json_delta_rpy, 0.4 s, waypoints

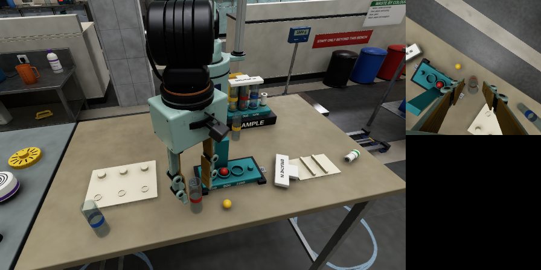R 901 -228 958, -1 0 -100, 42 -91 0, 60. Base. Camera 1230 -269 1369, -77 15 -61, 21 98 -2

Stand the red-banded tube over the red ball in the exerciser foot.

{"arm": {"position": {"x": 0.0, "y": 0.0, "z": -26.5}, "rotation": {"roll": -0.1, "pitch": -0.3, "yaw": 0.0}}}
